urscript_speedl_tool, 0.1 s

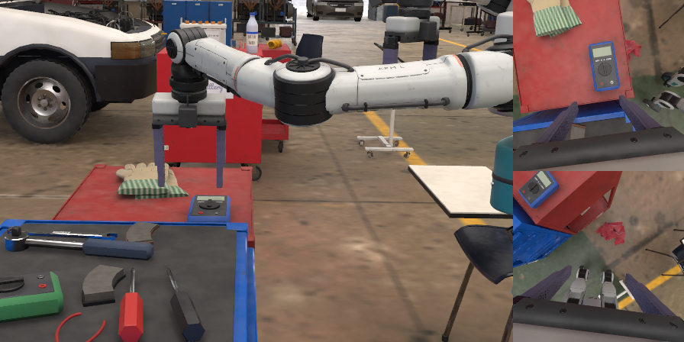R 313 226 1426, 0 100 0, 70 0 72, 128. L -117 365 1287, 0 99 17, 100 0 1, 99. Camera 1319, 1 26 97, 100 -2 0

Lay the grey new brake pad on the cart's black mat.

speedl(in_tool([0.000, 0.000, 0.000, 0.00, 0.00, 0.00]), a=5) # right
rq_move(0) # right
speedl(in_tool([-0.224, -0.069, -0.029, 0.03, -0.16, 0.01]), a=5) # left
rq_move(59) # left
